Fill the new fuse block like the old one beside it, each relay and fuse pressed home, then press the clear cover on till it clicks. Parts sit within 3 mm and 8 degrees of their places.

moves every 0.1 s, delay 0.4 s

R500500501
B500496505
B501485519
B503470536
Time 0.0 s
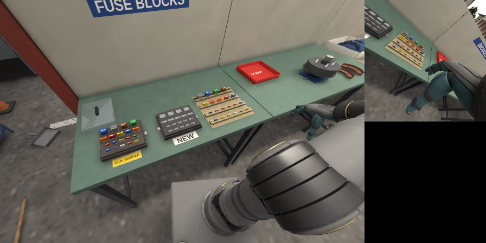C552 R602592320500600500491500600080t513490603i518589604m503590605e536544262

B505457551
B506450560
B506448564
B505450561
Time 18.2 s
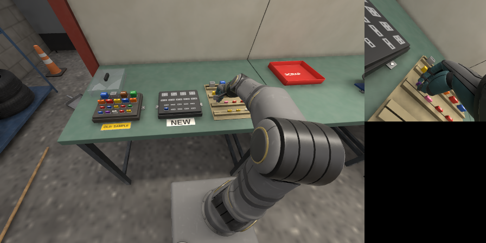C552 R544614377499599511492489599001t513532605i520546605m505545606e536547272

R441498483
R440500483
R440500483
R440500484
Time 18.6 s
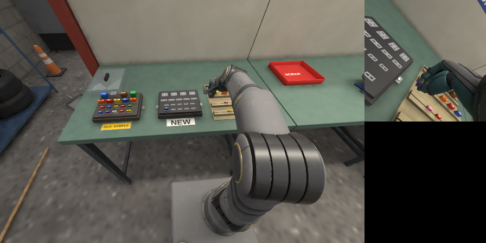C552 R531606373499599511492489599001t513532605i520546605m505545606e527547267

R442501484
R448504486e474513487
R458508489
R471512492
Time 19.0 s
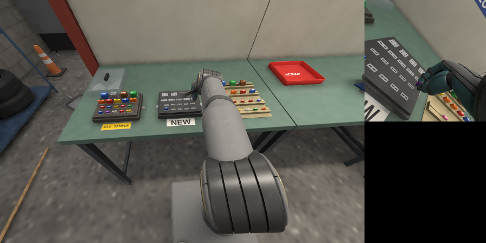C552 R511606368499599511492489599001t513532605i520546605m505545606e516550260

R485514496
R494512499
hold
hold
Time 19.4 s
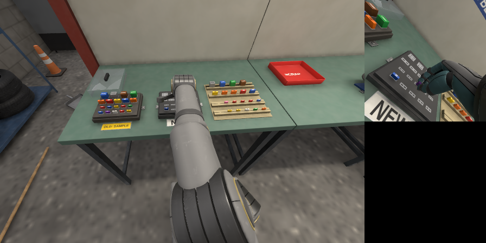C552 R493607363499599511492489599001t513532605i520546605m505545606e507554255

hold
R502500500
hold
hold
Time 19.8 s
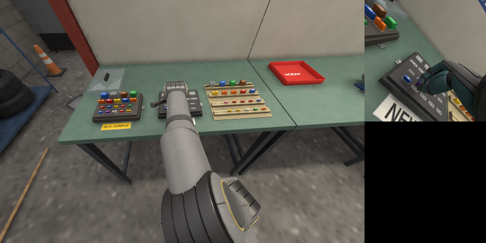C552 R489611362499599511492489599001t513532605i520546605m505545606e505555254

R501501500500498500500t501514494i498493497m499492495
R500503500501496500500t501516493m499491495
R501506500501496500500i498492496
R501507500501497500500
R501508500
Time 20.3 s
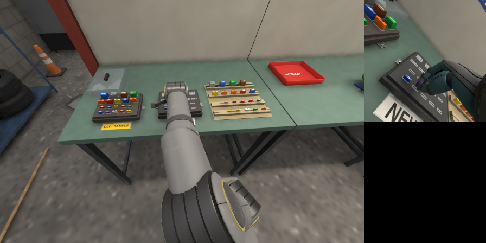C552 R489611362499599511492489599001t513532605i520546605m505545606e506555254

R501507499
hold
R501505500
hold
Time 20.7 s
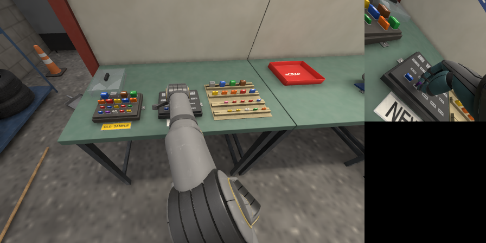C552 R489613361499599512488488599000t512532604i520546605m505545605e508554255

hold
hold
R500499501
R500495501
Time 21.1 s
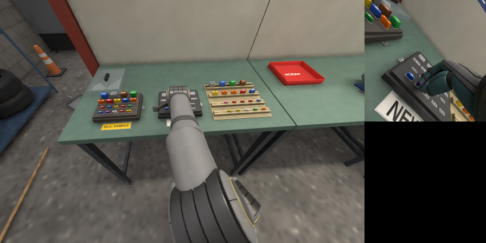C552 R489614361499599513488487598000t512532604i520545604m505544605e508553255

R500492502
R500492502500501500500i499494498
hold
hold
hold
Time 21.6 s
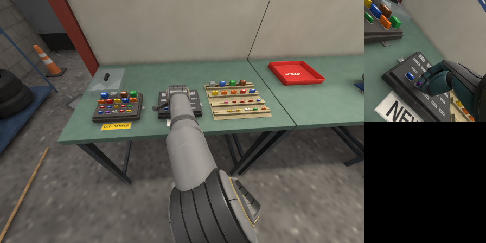C552 R489613361499599512488488598000t512532604i520545604m505544605e508554255

hold
R501501500498499500500
R501503500496498500500
R501505500496498500500
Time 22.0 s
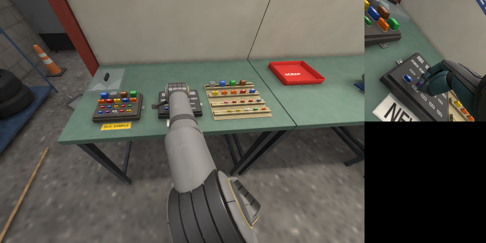C552 R489611362499599512489488599000t512532604i520546605m505545605e507554254

R501507500
R501508500
R501507500
R501506499
hold
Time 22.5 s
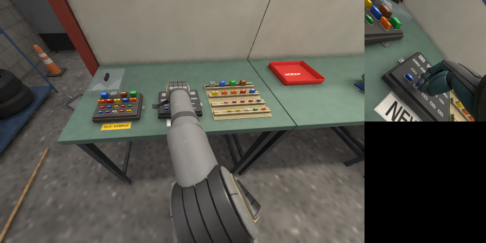C552 R489613361499600509487491599000t512532604i520546605m505545605e509553256

hold
hold
R501508500t502526487i497488494m499487493
R501511499t505538476i496481490m499481488
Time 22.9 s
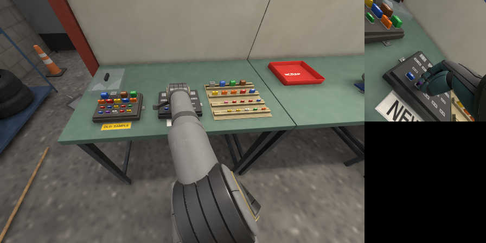C552 R489614361499600509487491599000t512532604i520546605m505545605e509553256

R501514499t506539474i495480490m498480488
R501516499m497481488
R501516499t507539474m498480487
hold
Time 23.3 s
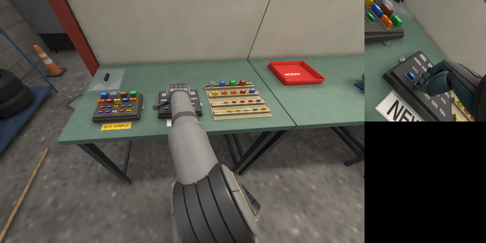C552 R489614361499600509487491599000t512533604i519545604m506544605e509553256

hold
hold
R500507499t503522490i497489495m499489494
R500501499t500499500i500499500m500499500
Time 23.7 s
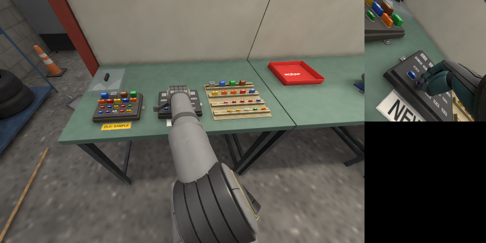C552 R489615362498599510487490599000t513534604i521546605m505545605e509553257

R500500499i500501500m500501500
R501498499t500498500i500501500m501501500
R501494499t500498499i500502499m500501499
R502487500t500498499i500502499m500502499
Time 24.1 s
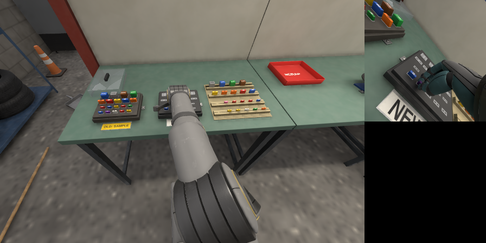C552 R488615360499600509487491599000t513534604i521546605m504545605e507552256

R510480500t500495500i499505499m500505499
R521476501t500495501
R539480502500501500500i499502500e512496496
R556487504e516494498
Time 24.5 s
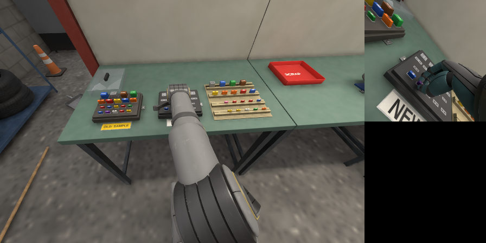C552 R489614361499600508487491599005t513531603i521549605m505548606e509553256

R567494504500501500500
R571498504500501500500
R572500503500502500500
R572500503
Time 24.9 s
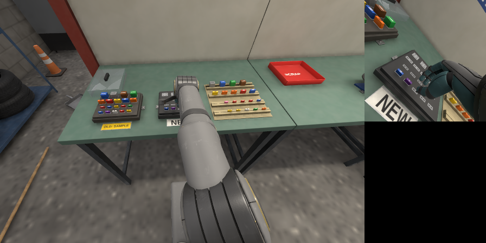C552 R500607361499600509487491599014t512527604i520553605m505553605e513551254

R572501504501502500500
R572501504
R572501504
R572500503500501499500
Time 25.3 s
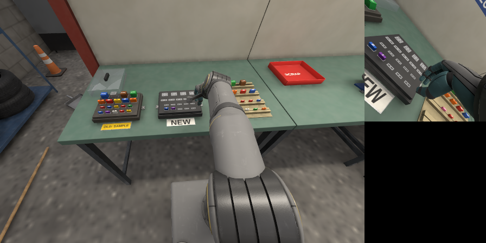C552 R523606362499600509489491599014t512526604i520552605m505553605e520549256

R572500503
R572502503500502500500
R569510504
R563519503501502500500
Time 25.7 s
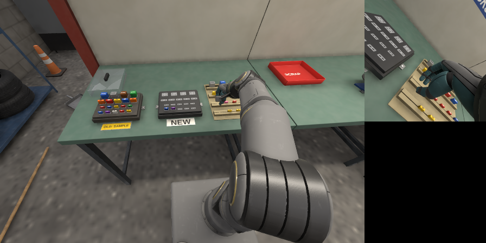C552 R547606363498600510490490599014t512526604i520552605m505553605e528547261

R547528503
R529532501
R514529501
R505523500
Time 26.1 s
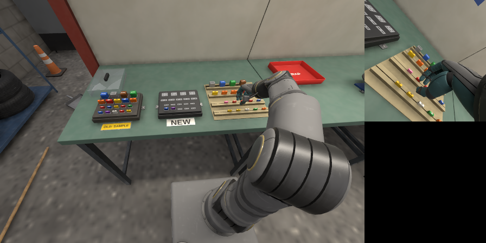C552 R571609364498599510491490599014t512526604i520552605m505553605e538547269

R502513500
hold
R500502501
hold
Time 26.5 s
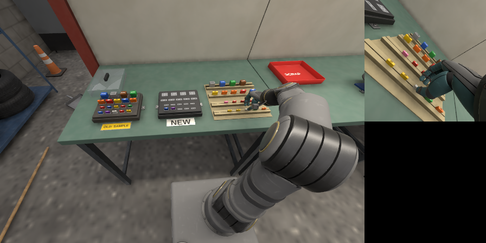C552 R577618362499599511493489599014t512526604i520552605m505553605e542547271

hold
hold
Rt500504500i500497500m500496500
R500499500
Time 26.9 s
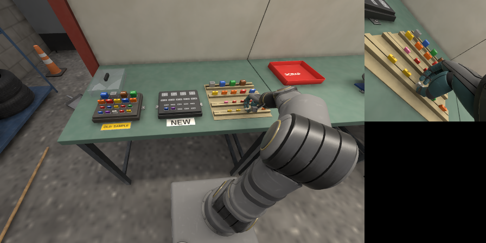C552 R578620364499599511492489599014t512526604i520552605m505553605e543547273

Rt500504500i500497500m500496500
Rt500504500i500496500m500496500
Rt500504500m500496500
Rt500504500i500496500m500496500
Rt500499500i500496500m500499500
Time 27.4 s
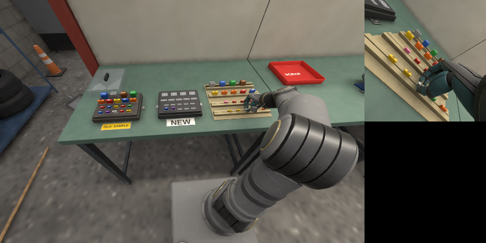C552 R577620363499599511493489599008t513529604i520550605m505550605e542547272

Rt500503499i500499500m500499499
Rt501508497i499498499m500497498
Rt502514495i499497498m500495497
hold
